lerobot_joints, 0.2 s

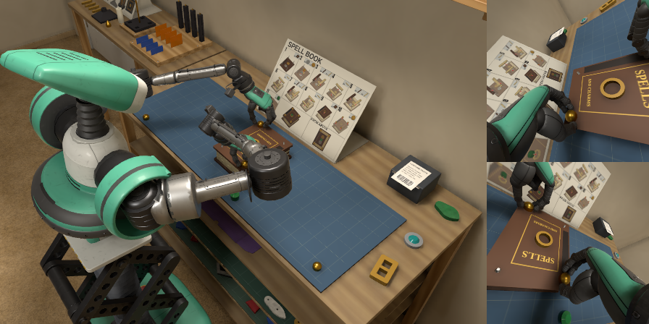R joints 107 34 -107 120 58 -90 111, 456 -73 94, -2 -2 -100, 93 -38 -1, 24, tips 15 29 124, 24 67 125, 6 67 125, -10 42 56, -22 42 51. L joints 78 24 -66 66 81 -64 -22, 632 52 92, 0 2 -100, -55 83 2, 24, tips 15 -28 124, 24 -67 125, 7 -68 125, -9 -41 56, -22 -42 51. Torso joints 259. Base. Camera -193 -859 1081, 46 56 -70, 77 -63 0
{"right_j1.pos": 106.5, "right_j2.pos": 33.7, "right_j3.pos": -106.5, "right_j4.pos": 119.7, "right_j5.pos": 58.0, "right_j6.pos": -89.6, "right_j7.pos": 110.5, "right_grip.pos": 25, "right_thumb_x.pos": 15.0, "right_thumb_y.pos": 28.5, "right_thumb_z.pos": 123.8, "right_index_x.pos": 24.3, "right_index_y.pos": 67.0, "right_index_z.pos": 125.3, "right_middle_x.pos": 6.1, "right_middle_y.pos": 67.3, "right_middle_z.pos": 125.2, "right_ring_x.pos": -10.1, "right_ring_y.pos": 41.9, "right_ring_z.pos": 55.9, "right_little_x.pos": -22.0, "right_little_y.pos": 41.8, "right_little_z.pos": 50.7, "left_j1.pos": 78.4, "left_j2.pos": 24.0, "left_j3.pos": -65.7, "left_j4.pos": 65.7, "left_j5.pos": 80.5, "left_j6.pos": -64.1, "left_j7.pos": -22.2, "left_grip.pos": 25, "left_thumb_x.pos": 15.2, "left_thumb_y.pos": -28.1, "left_thumb_z.pos": 124.2, "left_index_x.pos": 23.9, "left_index_y.pos": -67.1, "left_index_z.pos": 125.4, "left_middle_x.pos": 6.7, "left_middle_y.pos": -67.7, "left_middle_z.pos": 125.1, "left_ring_x.pos": -9.3, "left_ring_y.pos": -41.5, "left_ring_z.pos": 56.2, "left_little_x.pos": -21.9, "left_little_y.pos": -41.9, "left_little_z.pos": 51.3, "t1.pos": 258.9, "forward.pos": 0.0, "left.pos": 0.0, "turn_left.pos": 0.0}

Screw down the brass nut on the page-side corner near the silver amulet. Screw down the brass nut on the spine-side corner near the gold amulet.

{"right_j1.pos": 108.7, "right_j2.pos": 43.1, "right_j3.pos": -109.2, "right_j4.pos": 124.7, "right_j5.pos": 54.1, "right_j6.pos": -71.5, "right_j7.pos": 87.3, "right_grip.pos": 24, "right_thumb_x.pos": 15.0, "right_thumb_y.pos": 28.6, "right_thumb_z.pos": 123.8, "right_index_x.pos": 24.1, "right_index_y.pos": 66.2, "right_index_z.pos": 125.2, "right_middle_x.pos": 6.1, "right_middle_y.pos": 67.4, "right_middle_z.pos": 125.2, "right_ring_x.pos": -10.2, "right_ring_y.pos": 41.7, "right_ring_z.pos": 55.8, "right_little_x.pos": -21.4, "right_little_y.pos": 41.3, "right_little_z.pos": 51.0, "left_j1.pos": 77.1, "left_j2.pos": 26.3, "left_j3.pos": -67.3, "left_j4.pos": 76.6, "left_j5.pos": 60.3, "left_j6.pos": -64.3, "left_j7.pos": 15.3, "left_grip.pos": 26, "left_thumb_x.pos": 15.2, "left_thumb_y.pos": -27.6, "left_thumb_z.pos": 124.2, "left_index_x.pos": 23.8, "left_index_y.pos": -67.8, "left_index_z.pos": 125.4, "left_middle_x.pos": 6.6, "left_middle_y.pos": -67.2, "left_middle_z.pos": 125.1, "left_ring_x.pos": -9.3, "left_ring_y.pos": -41.5, "left_ring_z.pos": 57.2, "left_little_x.pos": -21.2, "left_little_y.pos": -41.1, "left_little_z.pos": 52.1, "t1.pos": 258.3, "forward.pos": 0.0, "left.pos": -0.1, "turn_left.pos": 0.0}
